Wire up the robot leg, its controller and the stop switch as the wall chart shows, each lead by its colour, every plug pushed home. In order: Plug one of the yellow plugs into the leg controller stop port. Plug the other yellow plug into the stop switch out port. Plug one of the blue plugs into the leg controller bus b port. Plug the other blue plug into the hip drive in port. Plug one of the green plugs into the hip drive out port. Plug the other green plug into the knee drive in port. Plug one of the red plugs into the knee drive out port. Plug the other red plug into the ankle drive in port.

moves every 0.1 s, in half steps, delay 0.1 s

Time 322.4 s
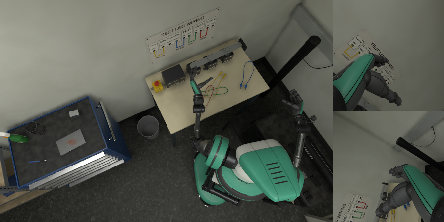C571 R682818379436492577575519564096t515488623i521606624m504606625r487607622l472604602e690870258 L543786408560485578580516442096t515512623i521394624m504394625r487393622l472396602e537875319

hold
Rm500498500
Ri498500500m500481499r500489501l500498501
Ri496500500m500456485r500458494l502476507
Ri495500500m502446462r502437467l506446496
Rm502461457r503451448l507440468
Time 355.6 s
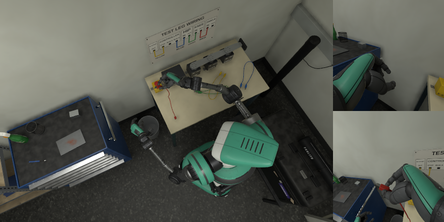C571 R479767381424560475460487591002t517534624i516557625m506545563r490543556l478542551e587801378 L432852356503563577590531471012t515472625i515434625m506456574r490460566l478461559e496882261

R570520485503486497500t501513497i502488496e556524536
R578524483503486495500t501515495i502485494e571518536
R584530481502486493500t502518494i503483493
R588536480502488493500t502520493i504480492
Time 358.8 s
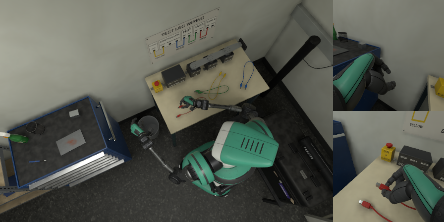C571 R509882391451586486452487586001t518534624i516556625m506545563r490543556l478542551e628868370 L432852356503563577590531471012t515472625i515434625m506456574r490460566l478461559e496882261

R464550486500506502500
R470544489500506502500
R479534491
R486526493t501517494i503483493
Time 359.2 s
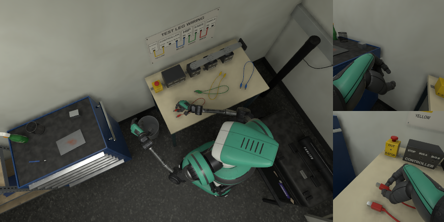C571 R501893388450586488456486589001t519534624i516556625m506545563r490543556l478542551e621872365 L432852356503563577590531471012t515472625i515434625m506456574r490460566l478461559e497882261

R493512496500502500500t499511497i501490497
hold
Ri501489496
Rt501511497
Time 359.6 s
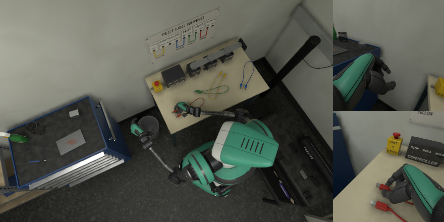C571 R498897387450586489457486589002t517534624i516557626m506545563r490543556l478542551e619873363 L432852356503563577590531471012t515472625i515434625m506456574r490460566l478461559e497882261

R500500500t501508498i502491497
Rt500503499i500497499
Rt500500499i500501500
Rt500499500i500502500
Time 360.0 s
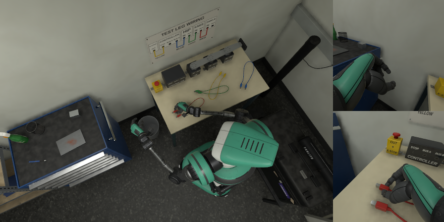C571 R498897387450586489457486589002t518534625i516557626m506545563r490543556l478542551e619873363 L432852356503563577590531471012t515472625i515434625m506456574r490460566l478461559e497882261

Rt500499500i500502500
Rt500498500i499502500
Rt500495500i499506500m500500502r500499501l500499501
Rt499495500i499507500r500499502
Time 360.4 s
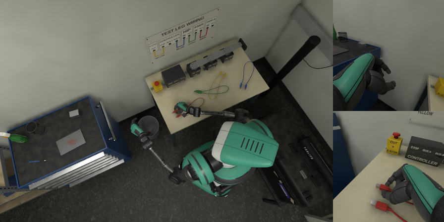C571 R498897387450586489457486589005t517532624i516560626m506545563r490543556l478542551e619873363 L432852356503563577590531471012t515472625i515434625m506456574r490460566l478461559e497882261

Rt498497500m500499507r500498506l501498505
Rm500497506r500499504l501499503
Rt498499500m500499506r500499507l501499506
Rt497499500m500500505r500499505
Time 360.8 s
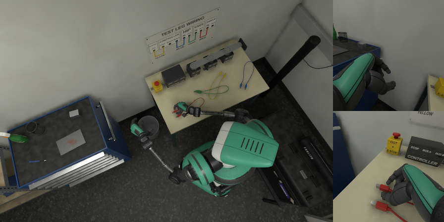C571 R498897387450586489457486589012t517528624i515567626m506543569r490541561l478540555e619873363 L432852356503563577590531471012t515472625i515434625m506456574r490460566l478461559e497882261

Rm500501504r500499503l500499504
Rt497498500r500500502
R500498500i500499499r500500501
R500480502
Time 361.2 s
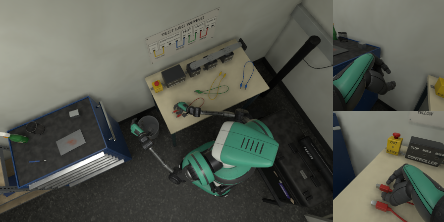C571 R498897387450586489457486589012t515528624i515567626m506543574r490540566l478539559e619873363 L432852356503563577590531471012t515472625i515434625m506456574r490460566l478461559e497882261

R505458505
R528442522500506500500t501500500
R554442542500510500500t501501500e539482525
R572456557500512500500t501501500e555482524
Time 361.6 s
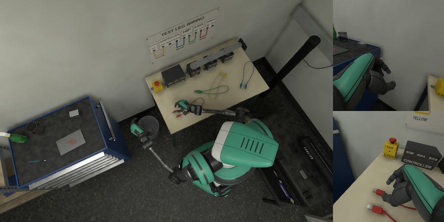C571 R502888390449586490459486590013t514526624i515566625m506543574r490540566l478539560e620872365 L432852356503563577590531471012t515472625i515434625m506456574r490460566l478461559e497882261

R574474560500514500500e560486516
R576488560500514500500e562488508
R576494560500514500500e563488505
R579494561500512500500
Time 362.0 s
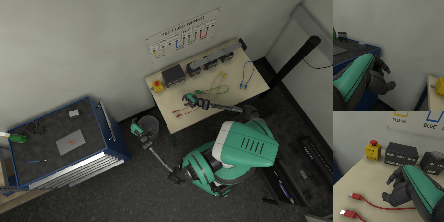C571 R518883402448586495468486594013t514527624i515566625m506543574r490540566l478539560e631869369 L432852356503563577590531471012t515472625i515434625m506456574r490460566l478461559e496882261

R579496561500512500500
R579496561500514500500
R576498560500514500500
R576504560500514498500
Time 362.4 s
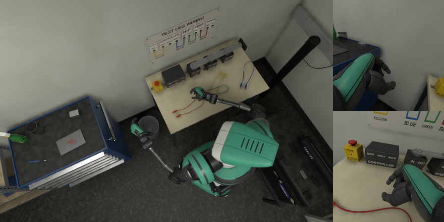C571 R534883415448585500477486596013t514527624i515566625m506543574r490540566l478539560e644866369 L432852356503563577590531471012t515472625i515434625m506456574r490460566l478461559e496882261

R576510560500514498500e553476497
R574512558500514500500
R567512554500512500500
R543508533
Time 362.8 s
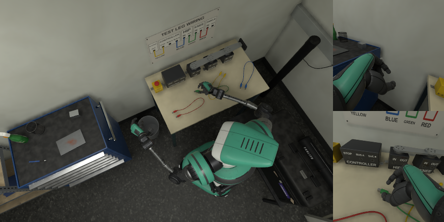C571 R549884427448585505486486598013t514527624i515566625m506543574r490540566l478539560e655861368 L432852356503563577590531471012t515472625i515434625m506456574r490460566l478461559e496882261

hold
hold
hold
hold
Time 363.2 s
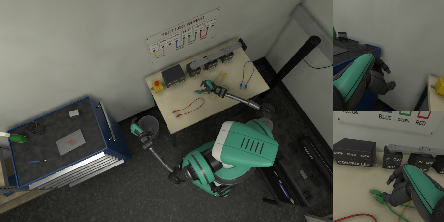C571 R553885430449586506488486598013t514527624i515566625m506543574r490540566l478539560e658860367 L432852356503563577590531471012t515472625i515434625m506456574r490460566l478461559e496882261

R481508498500502500500t501502500i500499500
R464518496t501503500
R452528495500504500500t501511498i501491498m500500498r500500498l501501498
R452532495t499500500i500499500m500500501r499500500l501500500
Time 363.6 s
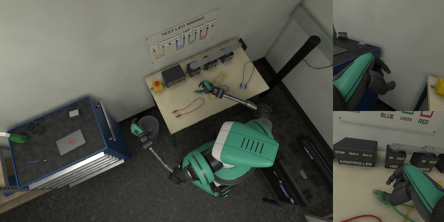C571 R548888430449586506489486598010t515530624i515565625m506543574r490540566l478539560e654862367 L432852356503563577590531471012t515472625i515434625m506456574r490460566l478461559e496882261

R457536494t500508498i501493498m500500499r500500499l500500499
R468536495502502500500t500496501i499503501m500500501r500500501l500500501
R483532498t500503500i500498500
R496522499t500495501i499504501
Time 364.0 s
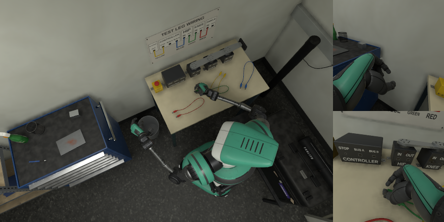C571 R540895429449586507491486599004t515534624i516562624m506543574r490540565l479539559e646867367 L432852356503563577590531471012t515472625i515434625m506456574r490460566l478461559e496882261

R506510501i500502501e508496500
R513504501
R515500502t499497501
R517502502
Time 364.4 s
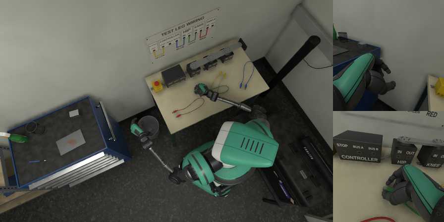C571 R541897429449586508491486599007t516531624i516564625m506543574r490540566l479539559e646867366 L432852356503563577590531471012t515472625i515434625m506456574r490460566l478461559e496882261

R521500501t498497501
R525502500t498502500i500497500
R517504502t498505500i500495500
R509508502i500494500
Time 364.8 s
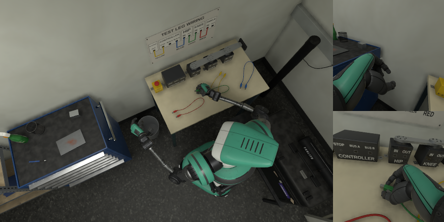C571 R545897430449586508491486599007t517531625i516563626m506543574r490540566l479539559e650866366 L432852356503563577590531471012t515472625i515434625m506456574r490460566l478461559e496882261

Rt499506498i501494498
Rt499514495i502487495m500500497r500500497l500500498
Rt500522491i504479491
R500504502t500523490i504478490m500500497r500500497l501500497
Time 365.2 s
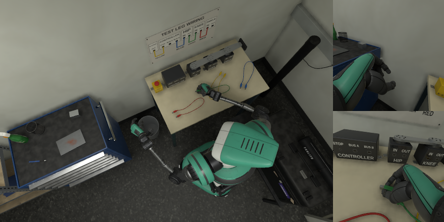C571 R546898430449586508491486599001t518535624i516558625m507544572r490540564l479539558e651866365 L432852356503563577590531471012t515472625i515434625m506456574r490460566l478461559e497882261

Ri504477490m500500497r500500497
Rt499522491m500500497l501501498
Rt499517494i502482493l500500498
R500502502t500506498i502494498m500500501r500500501l500500501
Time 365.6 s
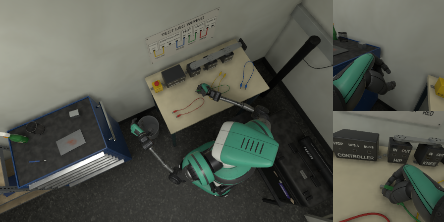C571 R546898430449586508491486599000t518536624i516558625m507544569r490540561l479540555e651866365 L432852356503563577590531471012t515472625i515434625m506456574r490460566l478461559e497882261

R500500502t500499500i502501500m500500502
Rt500499500i501501500
R500498500t500498500i501501500
R500486500t499497500i500501500
R504468499i500501500
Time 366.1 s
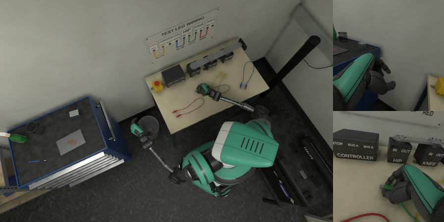C571 R546898430449586508491486599002t519535624i517561625m507544570r490540562l479540557e651866365 L432852356503563577590531471012t515472625i515434625m506456574r490460566l478461559e497882261

R528442497t500497500i500503500
R550430492t499496500i499504500m500500502r500500502l500500501
R542448494t498496501m500500503l500500502
R517478496i498502500r500500502
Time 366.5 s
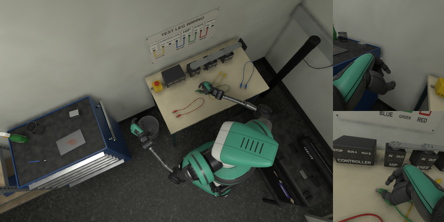C571 R551888429449586508491485599008t518531624i517564625m507544571r490540563l479540557e656862366 L432852356503563577590531471012t515472625i515434625m506456574r490460566l478461559e496882261

R502498500498500500500t498498500m500500502r500500502
Rl500500501
R496504501t499501500
R478518501500494500500t500506499i500496499
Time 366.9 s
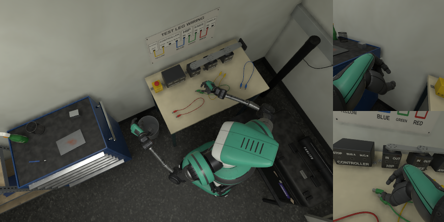C571 R553885429449586507491486599012t516528624i515566625m507543574r490540566l479540559e658861366 L432852356503563577590531471012t515472625i515434625m506456574r490460566l478461559e496882261

R460536504500488500500t500501500i500499500
R454548505500486500500t500504499i500495499
R460550506500488500500t500498501i500501501e470512505
R476538504
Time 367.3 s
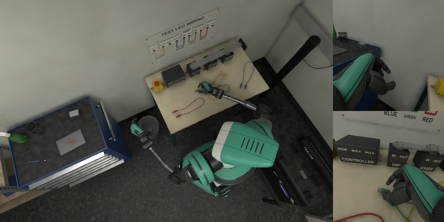C571 R546892429449586504485486598008t515531624i515564625m507543574r490540566l478540559e653863367 L432852356503563577590531471012t515472625i515434625m506456574r490460566l478461559e497882261

R494524499
R504512499t500499500
R508504500500498500500
R511502502t498499500
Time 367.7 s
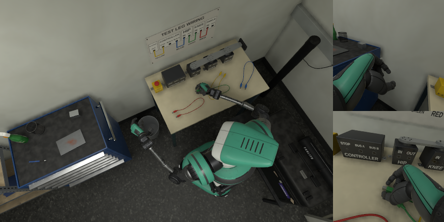C571 R544897430448586502482486597009t516530624i516565626m507544574r490540566l478540559e651865367 L432852356503563577590531471012t515472625i515434625m506456574r490460566l478461559e496882261

R511502502500500500500t498502500i500496500
R507504502t498504500i500493500
R504506501t498504500
R502508501t498504500i501493500
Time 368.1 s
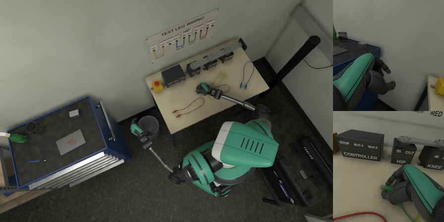C571 R545897430448586502481486597006t517532624i515561626m507544574r490540566l478540559e652864367 L432852356503563577590531471012t515472625i515434625m506456574r490460566l478461559e496882261

Rt497502500i500497499
Rt498508497i502489496m500500499r500500499
Rt499518493i504481491m500500497r500500497l501500498
Rt500525489i505475488
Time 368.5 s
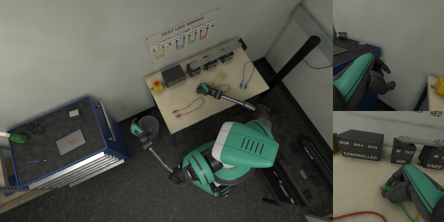C571 R545897430448585502481486597002t518533625i516557626m507544574r490540566l478540559e652864367 L432852356503563577590531471012t515472625i515434625m506456574r490460566l478461559e496882261

Rm500500497r500500497l501500497
R501500504i503477489m500500497r500500497
R511474503500500502500t499523491m500500497r500500497l500500498
R521442503501500504500m500500497r500500497l500500498
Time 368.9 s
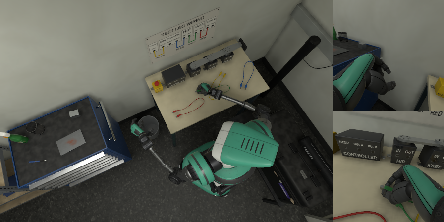C571 R545898430448586502481487597000t518534624i516556625m507544570r490540562l479540556e652864367 L432852356503563577590531471012t515472625i515434625m506456574r490460566l478461559e496882261

R531412501499500506500t499517494i503483493m500500497r500500497l500500498
R539402499499500506500t499514495i502486495m500500497l500501498
R547398499499500506500t500517494i503484494m500500497r500501498l500501498e551448508
R552400502498500509500t501519493i504481492m500500497l500501498e557442505
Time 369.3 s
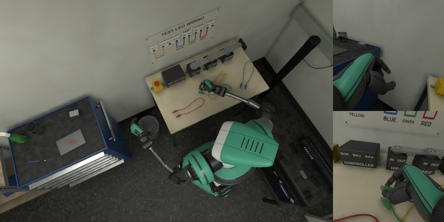C571 R551883430445584502482486597001t517534624i516556625m507544566r490540559l479540553e659858368 L432852356503563577590531471012t515472625i515434625m506456574r490460566l478461559e496882261

R561404504496500509500t501521492i504478490m500501498e563438495
R566408502497500511500t502523491i501475488r499501499l500501499e565432486
R573410503497502511500m500501499l500501499e571420478
R577416502497502513500t507523491r500501499e573406470
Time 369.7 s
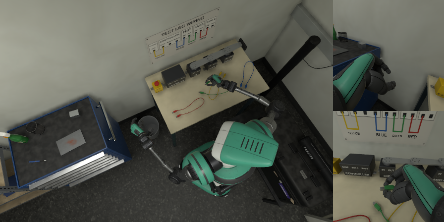C571 R563863430440580501483486598000t514535623i519556626m507545563r490541557l478541552e671846367 L432852356503563577590531471012t515472625i515434625m506456574r490460566l478461559e496882261

R581420503497500513500i503476489r500502499
R583424504497500513500
R583428504498500511500e549318439
R585430504498500511500e528332429
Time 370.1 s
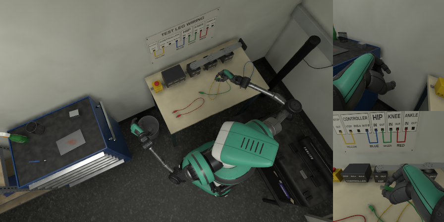C571 R579847431433575500485486598001t518534624i517556625m507545563r490543556l478542551e686822359 L432852356503563577590531471012t515472625i515434625m506456574r490460566l478461559e496882261

R593432508498502511500e520386423
R598434513498504511500
R599442511498504509500
R597446509498502509500
